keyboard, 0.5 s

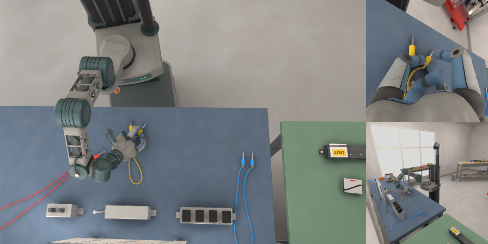R -259 1273 348, 38 62 69, 88 0 -48, 9, tips 0 -16 158, 37 0 158, 0 12 157, 24 0 99. Base. Camera 1292, -5 95 30, 100 5 0

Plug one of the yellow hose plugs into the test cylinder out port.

> a1 r29 x9
